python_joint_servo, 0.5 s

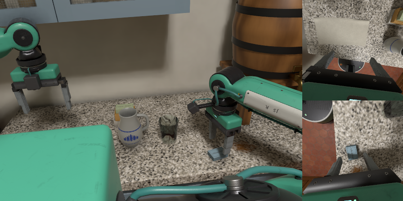R joints 53 70 -55 110 -102 93 -68, 514 -425 54, 1 -1 -100, 97 23 0, 66. L joints 94 27 -83 96 94 -98 70, 585 76 200, 0 0 -100, 0 -100 0, 110. Torso joints 648. Camera 3 -183 527, 86 -6 -50, -10 -99 -5
right.servo_j([0.922, 1.226, -0.962, 1.917, -1.779, 1.627, -1.180])
right.gripper.move(0.066)
left.servo_j([1.637, 0.471, -1.447, 1.677, 1.645, -1.717, 1.216])
left.gripper.move(0.110)
torso.move(0.648)

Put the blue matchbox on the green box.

right.servo_j([0.896, 1.222, -0.974, 1.908, -1.797, 1.598, -1.189])
